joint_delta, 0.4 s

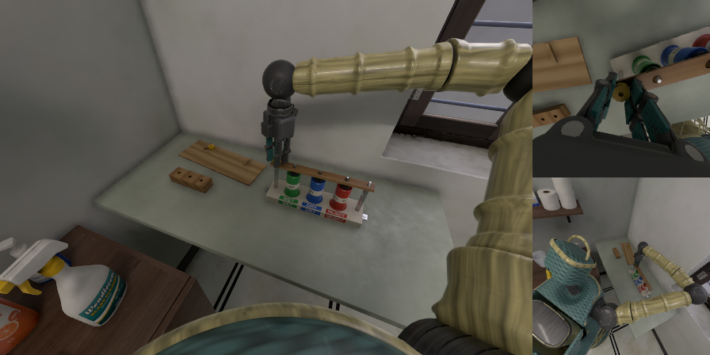R joints 123 48 66 118 -70 -82 -46, 628 -175 1058, 0 0 -100, -94 -35 0, 25. Torso joints 611. Base. Head -13 44. Camera 130 -21 1464, 71 -17 -69, -23 -97 0

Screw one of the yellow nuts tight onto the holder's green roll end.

R538486453501515533976495 B500500500
